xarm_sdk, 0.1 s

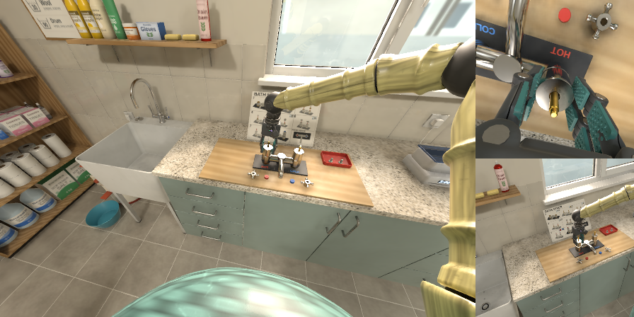R 784 -37 120, 0 0 -100, 5 100 0, 43. Base. Camera 133 13 612, 74 12 -66, 16 -99 0
arm.set_servo_cartesian([783.6, -36.7, 120.4, -179.7, -0.1, 176.9])
arm.set_gripper_position(327)
base.move(0.0, 0.0, 0.0)

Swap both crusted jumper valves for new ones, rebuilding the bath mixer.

arm.set_servo_cartesian([783.8, -37.0, 115.1, -179.8, -0.4, 176.9])
arm.set_gripper_position(254)
